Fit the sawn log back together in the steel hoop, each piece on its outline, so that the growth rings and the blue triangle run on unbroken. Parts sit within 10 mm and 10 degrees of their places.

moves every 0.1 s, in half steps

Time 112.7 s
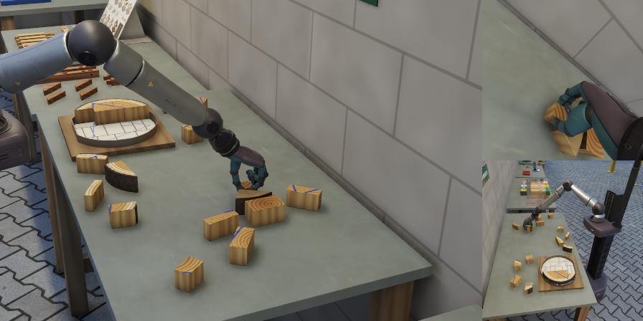C526 R507712650502600501591497540026t515523625i524565626m506565626r490540566l479539559e421603607

Rt501517496i499492497m500494497r500500497l500500498
Rt502526492i498487496m500491496
Rt503527491i498487495m500489495r500500497l501500497
Ri498486495m499488495r500500497
Rr500500497l501501498
R498496502r500500497l500500498
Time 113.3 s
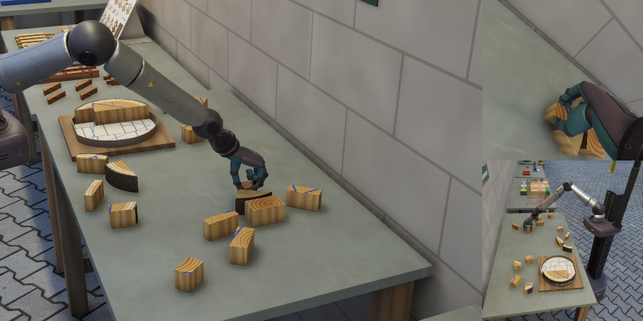C526 R507712650502600501591498540023t515526624i524564625m506565625r490540562l479540556e421604607

R496482499r500500497l500500498
R496464499
R498436500r500501497l500501498
R498416500
R498408502
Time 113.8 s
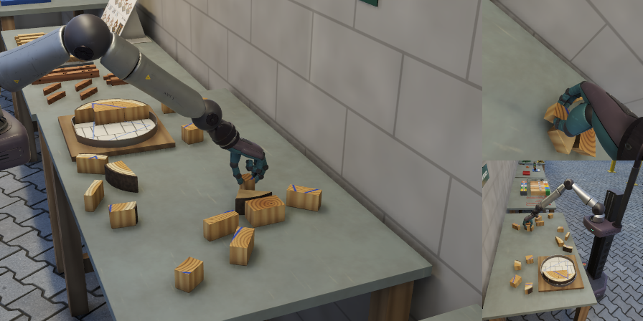C526 R507705650502600501591497540023t515526624i524564625m506565625r490541558l479540553e419599606

R496410499r499501498l500501498
R498430500
R498452500
R498474500r500502499
hold
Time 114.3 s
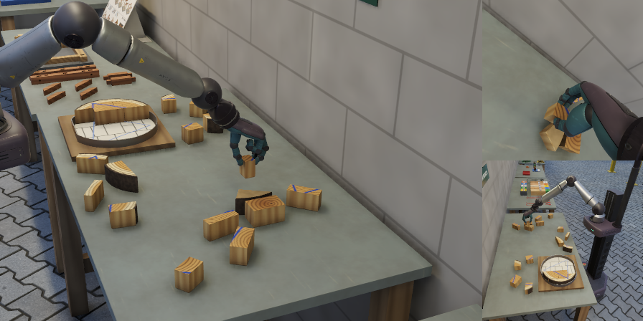C526 R507692650502600501591498540023t515526624i524564625m506565625r490542556l478542551e414593604

hold
hold
hold
B500501500
B501507497
B504518493
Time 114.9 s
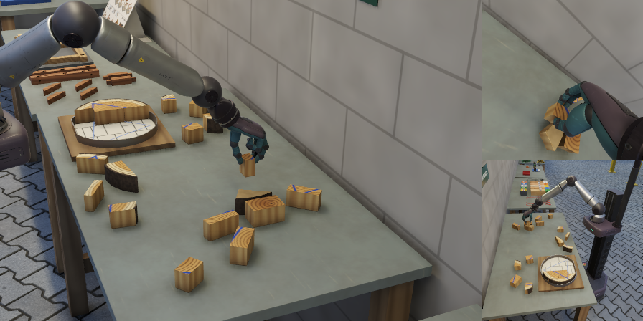C526 R507692650502600501592498540023t515526624i524564625m506565625r490543555l478542551e414592605

R495496503 B507532488
B509543484
B511552481
B512558479
B513561477
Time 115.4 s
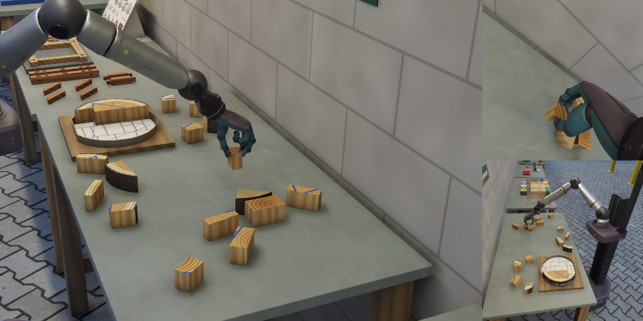C526 R497691662502600501594498535023t515526624i524564625m506565625r490543555l478542551e402592622

B513561476
B513558478
B512552480
B510544483
B507534487
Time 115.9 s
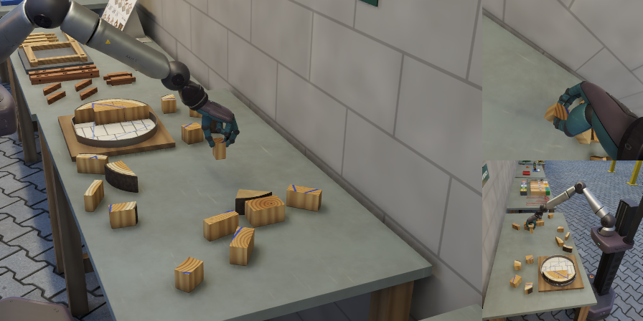C526 R486691676502600501596498527023t515526624i524564625m506565625r490543555l478542551e388592644

B504522492
B502510496
hold
hold
hold
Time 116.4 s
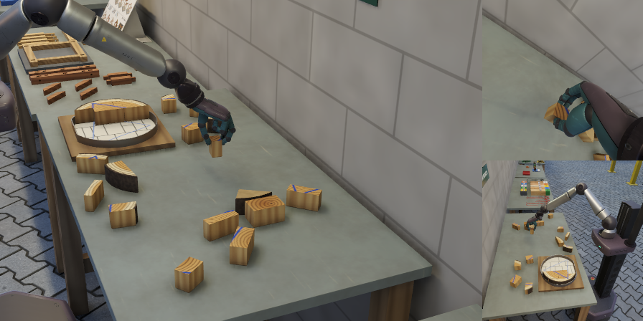C526 R485692678502600501597498525023t515526624i524564625m506565625r490543555l478542551e386592648

hold
hold
R486498512500494500500
R472498526500486500500
R446496555500470500500
